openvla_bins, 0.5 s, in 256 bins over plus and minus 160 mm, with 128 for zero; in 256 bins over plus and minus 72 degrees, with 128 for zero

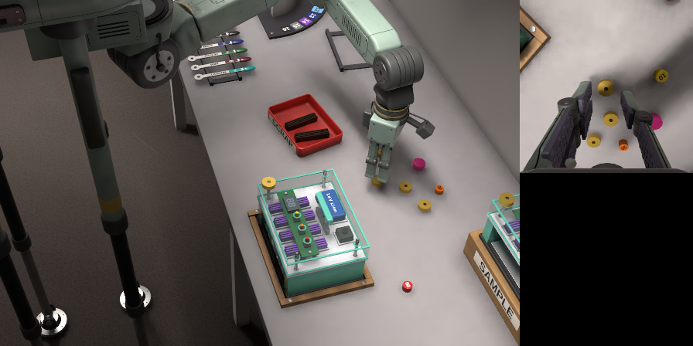R 243 -17 1496, 0 69 73, 44 -65 62, 36. Base. Camera 1135, 0 -68 -73

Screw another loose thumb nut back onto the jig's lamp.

127 135 136 128 128 128 77 128 128 128
